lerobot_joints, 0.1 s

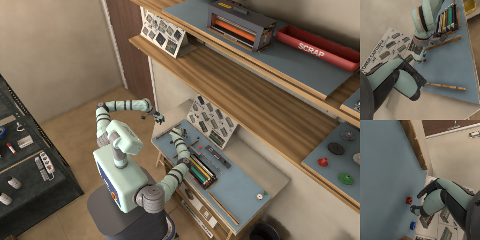R joints 80 0 -72 53 42 -61 30, 595 154 48, 50 -29 -82, 50 87 0, 13, tips 13 21 104, 13 58 105, 5 37 62. L joints 38 85 -31 114 110 -61 6, 466 301 150, 1 -1 -100, -71 71 -1, 0, tips 18 -37 68, 15 -39 104, 5 -36 63. Torso joints 247. Base. Camera -89 -680 1418, 40 54 -74, 78 -63 -3
{"right_j1.pos": 79.9, "right_j2.pos": -0.2, "right_j3.pos": -71.7, "right_j4.pos": 53.0, "right_j5.pos": 42.4, "right_j6.pos": -60.8, "right_j7.pos": 30.3, "right_grip.pos": 17, "right_thumb_x.pos": 12.8, "right_thumb_y.pos": 21.3, "right_thumb_z.pos": 104.1, "right_index_x.pos": 13.1, "right_index_y.pos": 57.7, "right_index_z.pos": 105.3, "right_middle_x.pos": 5.4, "right_middle_y.pos": 36.7, "right_middle_z.pos": 62.5, "left_j1.pos": 37.8, "left_j2.pos": 84.8, "left_j3.pos": -30.6, "left_j4.pos": 113.5, "left_j5.pos": 109.8, "left_j6.pos": -61.4, "left_j7.pos": 6.1, "left_grip.pos": 0, "left_thumb_x.pos": 17.7, "left_thumb_y.pos": -36.8, "left_thumb_z.pos": 67.8, "left_index_x.pos": 14.9, "left_index_y.pos": -38.6, "left_index_z.pos": 104.1, "left_middle_x.pos": 5.4, "left_middle_y.pos": -36.5, "left_middle_z.pos": 62.9, "t1.pos": 247.4, "forward.pos": 0.0, "left.pos": 0.0, "turn_left.pos": 0.0}

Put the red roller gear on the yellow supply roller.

{"right_j1.pos": 79.0, "right_j2.pos": -1.0, "right_j3.pos": -72.0, "right_j4.pos": 51.2, "right_j5.pos": 41.5, "right_j6.pos": -58.8, "right_j7.pos": 29.9, "right_grip.pos": 17, "right_thumb_x.pos": 12.9, "right_thumb_y.pos": 21.0, "right_thumb_z.pos": 104.1, "right_index_x.pos": 13.0, "right_index_y.pos": 57.8, "right_index_z.pos": 105.4, "right_middle_x.pos": 5.3, "right_middle_y.pos": 36.8, "right_middle_z.pos": 62.7, "left_j1.pos": 37.8, "left_j2.pos": 84.8, "left_j3.pos": -30.6, "left_j4.pos": 113.5, "left_j5.pos": 109.8, "left_j6.pos": -61.4, "left_j7.pos": 6.1, "left_grip.pos": 0, "left_thumb_x.pos": 18.4, "left_thumb_y.pos": -36.7, "left_thumb_z.pos": 68.4, "left_index_x.pos": 14.7, "left_index_y.pos": -39.7, "left_index_z.pos": 105.1, "left_middle_x.pos": 5.4, "left_middle_y.pos": -36.2, "left_middle_z.pos": 62.8, "t1.pos": 247.4, "forward.pos": 0.0, "left.pos": 0.1, "turn_left.pos": 0.0}
